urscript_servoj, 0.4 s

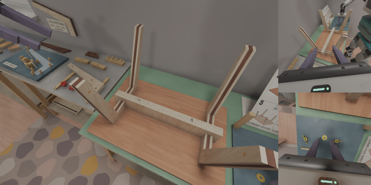R joints 82 112 -111 128 -106 66 -46, 214 -466 75, 0 0 -100, 91 -42 0, 44. L joints 106 61 -95 66 -32 91 -77, 513 288 411, 3 -82 -57, -100 -3 0, 66. Torso joints 390. Base. Head 0 50. Camera 147 0 595, 65 0 -76, 0 -100 0
servoj([1.4290, 1.9532, -1.9380, 2.2318, -1.8467, 1.1496, -0.8082]) # right
rq_move(168) # right
servoj([1.8499, 1.0643, -1.6577, 1.1437, -0.5597, 1.5944, -1.3482]) # left
rq_move(124) # left
set_torso([0.390])
set_base([0.000, 0.000, 0.0000])
set_head([-0.0006, 0.8679])

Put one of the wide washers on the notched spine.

servoj([1.4162, 1.9300, -1.9669, 2.2146, -1.8676, 1.1117, -0.7933]) # right
servoj([1.8497, 1.0634, -1.6577, 1.1430, -0.5597, 1.5944, -1.3482]) # left
set_base([0.000, 0.000, -0.0004])
set_head([-0.0036, 0.8672])
